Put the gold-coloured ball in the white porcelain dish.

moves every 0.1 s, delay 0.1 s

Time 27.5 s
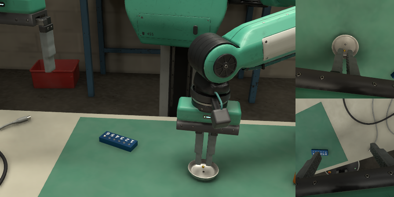C526 R439556390500600501404499528110e393514470 L525600378500600500402500519009e611524409

L503464508500500500540
L506463514500500500540
L508471516500500500540
L507480515500500500540
L504491509500500500540
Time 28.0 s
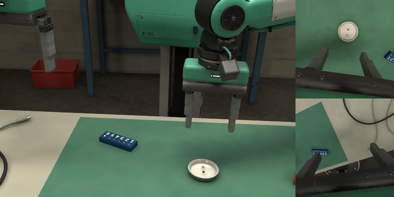C526 R439556390500600501404499528110e393514470 L528583384500600499402500519081e616516411

L501497504
hold
hold
hold
hold
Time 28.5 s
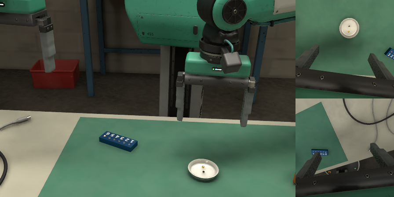C526 R439556390500600501404499528110e393514470 L528582385500600500402500519110e617515412

hold
hold
hold
hold
hold
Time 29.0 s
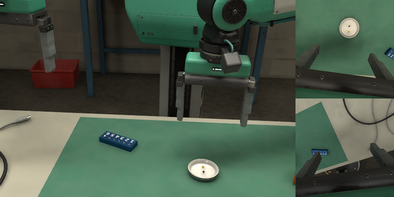C526 R439556390500600501404499528110e393514470 L528582385500600500402500519110e617515412

done
